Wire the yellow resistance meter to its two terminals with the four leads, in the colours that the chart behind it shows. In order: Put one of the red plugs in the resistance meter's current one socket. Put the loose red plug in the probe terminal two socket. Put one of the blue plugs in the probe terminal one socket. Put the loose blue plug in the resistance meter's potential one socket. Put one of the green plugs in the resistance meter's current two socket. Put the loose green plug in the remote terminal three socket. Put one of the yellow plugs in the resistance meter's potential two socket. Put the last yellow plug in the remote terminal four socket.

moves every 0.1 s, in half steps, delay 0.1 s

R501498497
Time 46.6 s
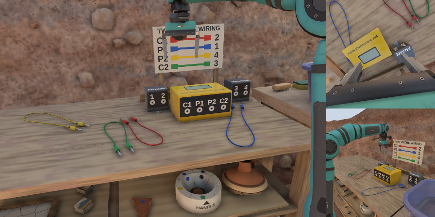C521 R513529470500600500401500511110

R498502497500498500500
R490512495502494499495
R473528491503486501500
R454546484503478501485
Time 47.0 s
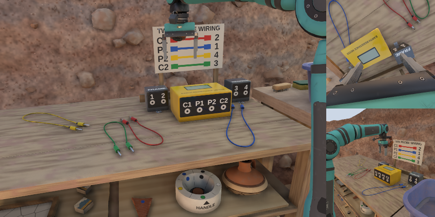C521 R512531470500600500400500509105

R435564479503470501500
R423578475504464500479
R416586475504462500500
R412590472504460502479
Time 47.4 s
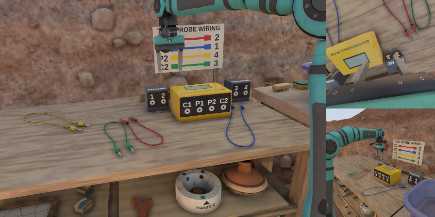C521 R500543467500600502401500490069

R410590473504460502500
R410590473504458502487
R410588473504460502500
R409586472504460502496
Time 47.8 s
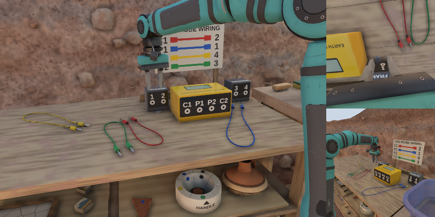C521 R484560463499600504406501465036

R412578472502462503500
R418566474502466503500
R434550477502472503500
R453534485502480503500
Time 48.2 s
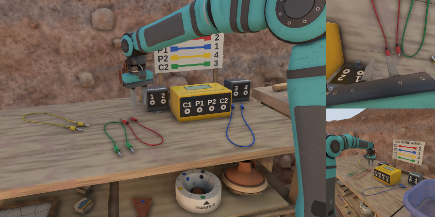C521 R467575458497600505418500443032

R475516490
R490504495
R498500497500500500500
hold
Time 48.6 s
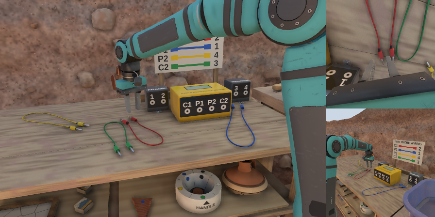C521 R463578457496600506421500439032

hold
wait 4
R503494498
hold
hold
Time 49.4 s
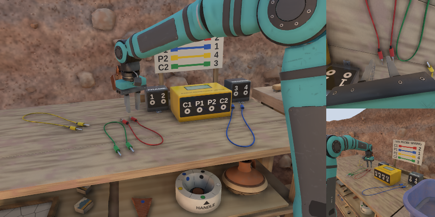C521 R463577457496600506421500439032

R502496496
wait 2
R502498499
R502510499500498500500
R502524499
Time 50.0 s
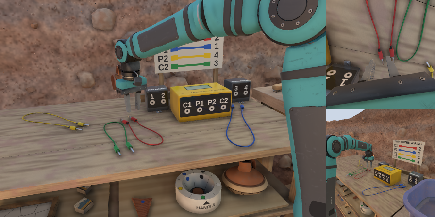C521 R463577457496600506421500439032

R502542496500496500500
R502552496
R502546496
R501532497
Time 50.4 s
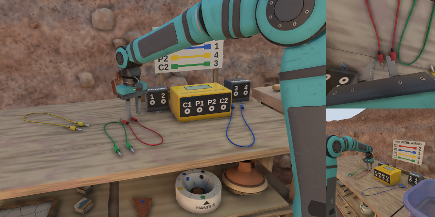C521 R464585456496600505422500438032

R502514499
R502502499501500502468
R502498499
hold
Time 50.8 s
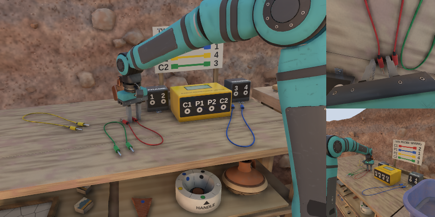C521 R464589456496600505422500438020

hold
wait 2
R502486496
R506474494
R515452486500504500500
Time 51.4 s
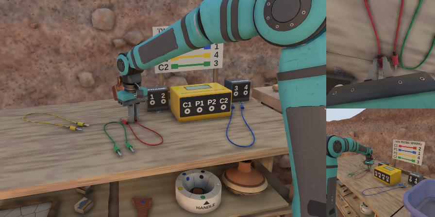C521 R464588456495600506422500438013

R526434474500508500500
R545420455500516500500
R563418435500520500500
R580436417500524500500
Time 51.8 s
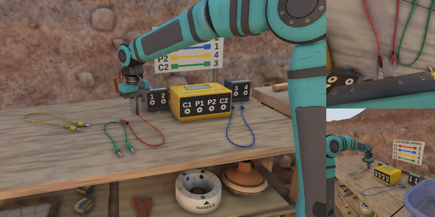C521 R469577451496600506418500443013

R593456407500524500500
R602478399500526500500
R607488400500526500500
R614498415500528500500
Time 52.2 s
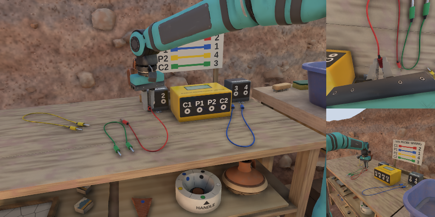C521 R485570435496600507410500456013

R619502438500526500500
R624512472499526498500
R622522499501524497500
R606532526501522497500
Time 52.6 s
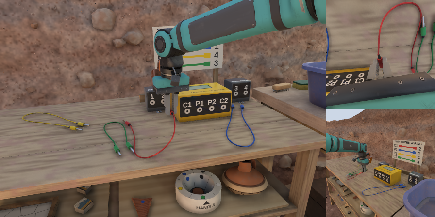C521 R506571425497600507404499471013

R582538541502518499500
R548534548
R521526546502506499500
R505514535
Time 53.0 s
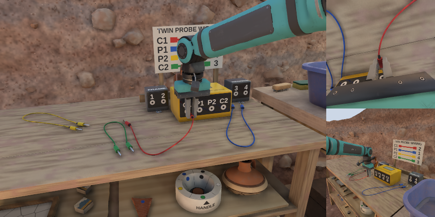C521 R519577430498600508402499481013

R499506522
R499500510
hold
hold
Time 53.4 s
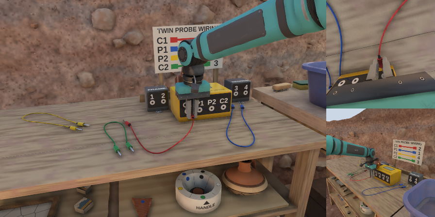C521 R520579436499600508402500482013

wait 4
R499498503498500501500
R497498507
R497500514
R497498518
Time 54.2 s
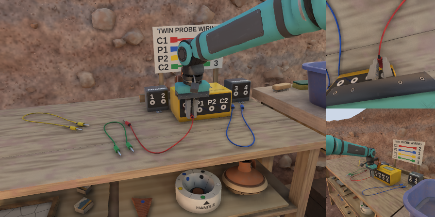C521 R519579437498600507402500482013

R497498521
R497498521
R496498519
R498498515
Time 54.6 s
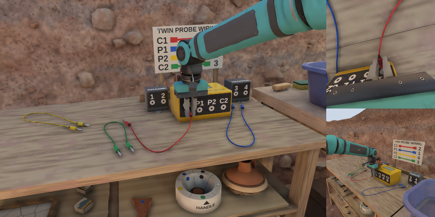C521 R519579440498600507402500482013

R497498514
R499498513
R499498513
R497498514
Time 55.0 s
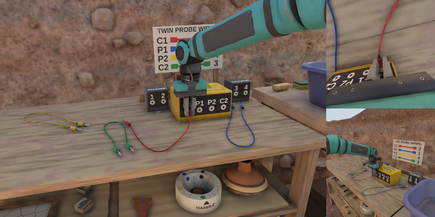C521 R518579442499600507402500482013

R496498517
R496498517
R496498517
R497498514
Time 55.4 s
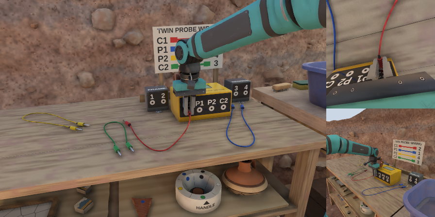C521 R518579445499600506402500482013

hold
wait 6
R500498500
R501498494
hold
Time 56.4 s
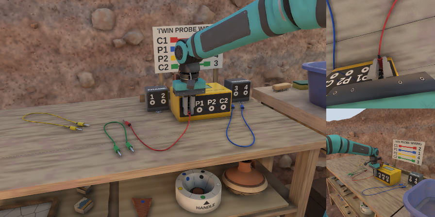C521 R518579445499600506402500482013

hold
hold
R502498496500500500510
R501498497
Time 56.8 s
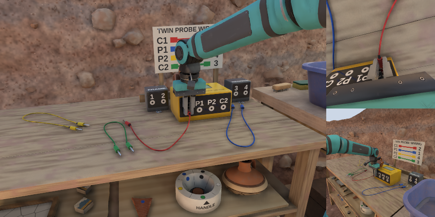C521 R518579445498600507402500482013

hold
hold
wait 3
R502490496
R501478494
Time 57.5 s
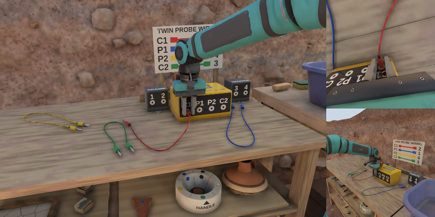C521 R518579445498600507402500482023

R498456489500498500500
R492434484500496500500
R483410473500492500500
R472398463500488500500
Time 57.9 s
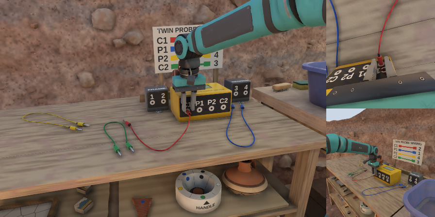C521 R517573443498600507402500481023

R458402448500486500500
R444418436500484500503
R429446428500484500500
R416468430500484500500
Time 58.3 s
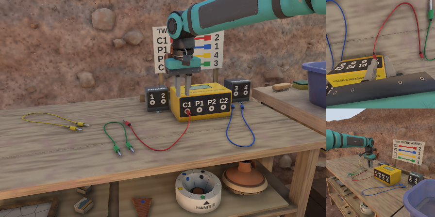C521 R509555434498600507404500472026

R403488454500484500500
R393496484498484501503
R387500523498484501500
R385504550498484501500
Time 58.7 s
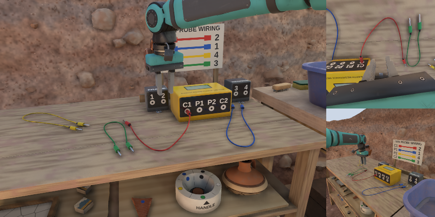C521 R491553427498600507407501462029

R390514562498484501500
R397532562499484503500
R412556552501484502500
R426578544501484502503
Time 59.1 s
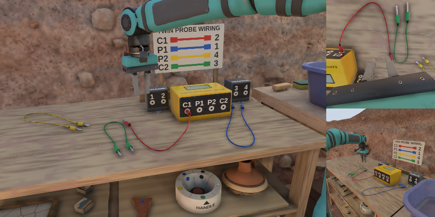C521 R472556438497600506412500453029

R442592536500486500500
R454590529500488500500
R469570519501492502500
R480546510501494502500
